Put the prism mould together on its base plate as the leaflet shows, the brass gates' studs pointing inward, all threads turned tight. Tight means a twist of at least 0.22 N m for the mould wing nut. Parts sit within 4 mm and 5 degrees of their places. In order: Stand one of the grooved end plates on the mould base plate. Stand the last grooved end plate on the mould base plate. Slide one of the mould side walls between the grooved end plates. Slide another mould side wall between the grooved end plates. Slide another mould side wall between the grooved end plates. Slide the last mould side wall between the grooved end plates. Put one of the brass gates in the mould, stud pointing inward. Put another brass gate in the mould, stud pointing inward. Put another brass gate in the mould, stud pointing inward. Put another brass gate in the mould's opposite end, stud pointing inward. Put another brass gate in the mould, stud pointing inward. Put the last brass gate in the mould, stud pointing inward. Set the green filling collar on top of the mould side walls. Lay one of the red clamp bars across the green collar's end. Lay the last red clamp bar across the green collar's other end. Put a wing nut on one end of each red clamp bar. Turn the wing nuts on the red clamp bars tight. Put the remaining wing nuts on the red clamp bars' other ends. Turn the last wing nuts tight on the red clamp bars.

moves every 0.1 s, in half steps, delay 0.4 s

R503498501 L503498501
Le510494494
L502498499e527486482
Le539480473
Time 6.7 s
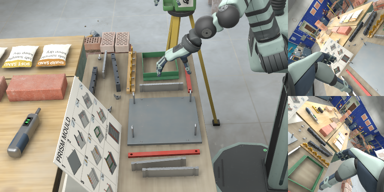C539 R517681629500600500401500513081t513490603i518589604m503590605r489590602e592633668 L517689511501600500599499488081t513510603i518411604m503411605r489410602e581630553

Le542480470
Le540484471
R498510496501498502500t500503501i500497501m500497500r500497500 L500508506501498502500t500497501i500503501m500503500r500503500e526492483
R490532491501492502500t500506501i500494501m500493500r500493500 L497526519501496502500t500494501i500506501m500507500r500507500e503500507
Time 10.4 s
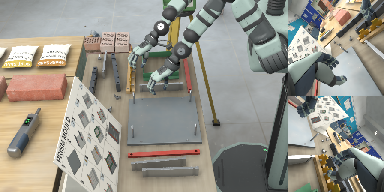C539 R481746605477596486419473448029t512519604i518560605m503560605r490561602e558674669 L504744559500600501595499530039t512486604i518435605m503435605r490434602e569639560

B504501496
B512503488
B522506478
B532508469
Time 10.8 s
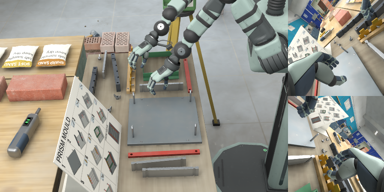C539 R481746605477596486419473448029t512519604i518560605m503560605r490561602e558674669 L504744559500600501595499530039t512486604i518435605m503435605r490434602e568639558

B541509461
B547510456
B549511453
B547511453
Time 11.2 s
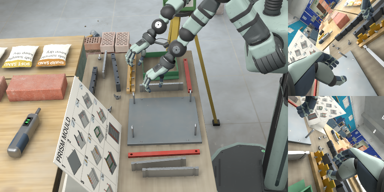C539 R478745610476596487418472450029t512519604i518560605m503560605r490561602e555674671 L500744563500600501596500527039t512486604i518435605m503435605r490434602e562639559

B545510456
B539509462
B531507470
B522505478
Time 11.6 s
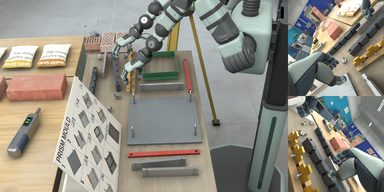C539 R459746630475596490411473462029t512519604i518560605m503560605r490561602e547674679 L474744581501600500599499513039t512486604i518435605m503435605r490434602e540639567

L506496498 B511503489
hold
hold
hold
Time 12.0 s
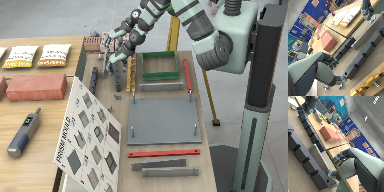C539 R450746646474596493408473471029t512519604i518560605m503560605r490561602e541674687 L460744595501600500600499503039t512486604i518435605m503435605r490434602e521638577

hold
hold
hold
hold
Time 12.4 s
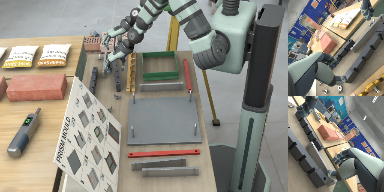C539 R449745649473596494408473473029t512519604i518560605m503560605r490561602e540674689 L458744598500600500600500501039t512486604i518435605m503435605r490434602e518638578

hold
hold
hold
R502512504 L500518504
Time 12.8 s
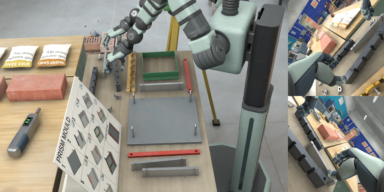C539 R448746649474596493408473473029t512519604i518560605m503560605r490561602e540674688 L457744598501600500600499501039t512486604i518435605m503435605r490434602e518639578

R501526508500502500500 L499534509e467526509
R501532508 L500542506e457530500
R502528504 L501536502
R504518498 L501522497
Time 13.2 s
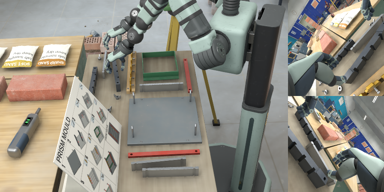C539 R449745649474596493408473473029t512519604i518560605m503560605r490561602e540674688 L458744598501600500600499501039t512486604i518435605m503435605r490434602e518639578

hold
L504498498
hold
hold
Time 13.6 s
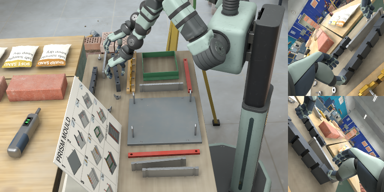C539 R449752651474596494407473474029t512519604i518560605m503560605r490561602e539678689 L457752599501600500600499501039t512487604i518435605m503435605r490434602e511644579

hold
R501504497 L500504496500502500500
R503508497 L501508491
R503508497502500499500 L500508489498502501500
R503510497 L500508489
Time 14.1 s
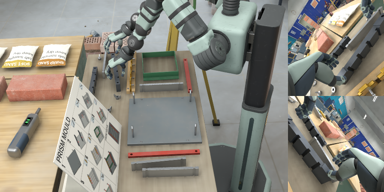C539 R449752650474596494407473474029t512519604i518560605m503560605r490561602e539678689 L457753599501600500600499501039t512487604i518435605m503435605r490434602e511644580

R501518497 L500516494
R501528497 L501528497
R502532499 L502534499
R504530498 L502534499
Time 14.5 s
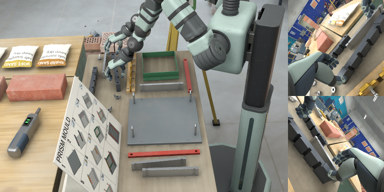C539 R449754650474596494407473474029t512519604i518560605m503560605r490561602e539679688 L457754598500600500600500500039t512487604i518435605m503435605r490434602e510645580

R502514499 L502528499
R502504499 L504522498
L504512498
hold
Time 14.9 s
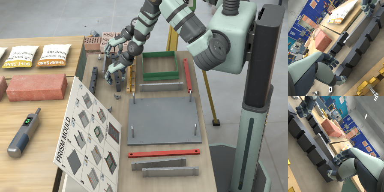C539 R449760650474596494407474474029t512519604i518560605m503560605r490561602e537682688 L457759597500600499600500500039t512487604i518435605m503435605r490434602e507649581

hold
Rt500502500i500499500m500499500r500498500 Lt501498500i500502500m500502500r500502500
Rt500505500i500496500m500495500r500495500 Lt501494500i500505500m500505500r500505500
Rr500495500 Lm500505500r500505500
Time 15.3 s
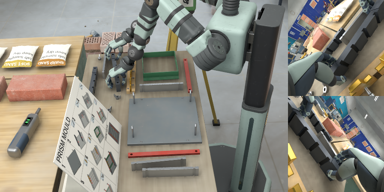C539 R449762650474596494407474474029t512519604i518560605m503560605r490561602e537683688 L457764597500600499600500500039t512487604i518435605m503435605r490434602e505653583

Rt500504500i500496500m500495500r500495500 Lt500495500i500505500m500505500r500505500
Rt500499500i500496500m500495500r500495500 Lt500496500i500505500m500505500r500505500
Ri500496500m500495500r500495500 L501500497t500496500i500505500m500505500r500505500
Ri500496500m500495500r500495500 Lt500496500i500505500m500505500r500505500
Ri500501500m500495500r500495500 Lt500496500i500505500m500505500r500505500
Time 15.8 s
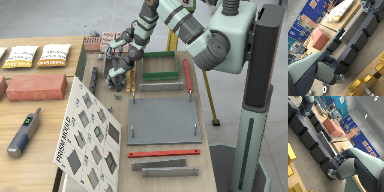C539 R449762650474596494407474474022t512522604i518556605m503556605r490556602e537683688 L457764597500600499600500500030t513482605i518439605m503439605r490438602e505653583

Rt501508499i500497499m500498499r500496500 Lt499500500i500505500m500505500r500505500
Rt503525492i499487496m500495497r500496499 Li500505500m500505500r500505500
Rt505538482i499479491m501490494r501493497 Li500501500m500505500r500505500
Rt505540478i499477489m501488494r501492497 Lt500497499i500502499m500501499r500506500
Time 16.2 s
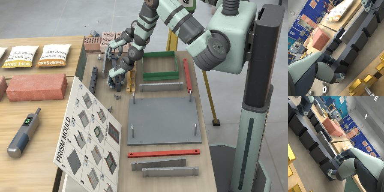C539 R449762650474596494407473474020t512520604i518553605m503551606r490550602e537683688 L457765597500600499600500500021t513478605i518445605m503445605r490444602e504653583

Rt505540478i499476489m501486494 Lt502480494i500510496m500504497
Rr501492496 Lt504466485i499519492m500508495
Ri499476488m500486493r501491496 Lt506458477i499525488m501512494r501508497
Lt505460477r501509496
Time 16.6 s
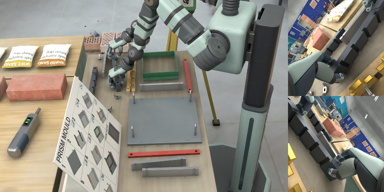C539 R449762650474596494407474474015t513524604i517552605m503551605r489549603e537683688 L456764597500600499600500500018t513479605i518448606m503450606r490450602e504653583

Lm501512494
hold
hold
R502484499 L500484500
R502466499 L500466500
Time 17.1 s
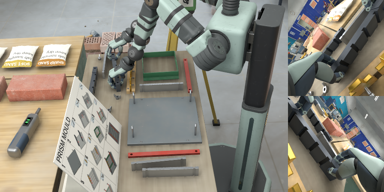C539 R449762650474597494407474474014t513524604i517551605m505550605r490549603e537683688 L457765597500600499600500499014t513476604i517449605m504450605r489452603e504653583

R501438497499502503500 L500440500
R505416496 L506414498
R507402497e517456504 L508404499
R510406498501498502500e519460505 L513410501500498500500
R523428504500488500500e524468512 L541432509499488498500
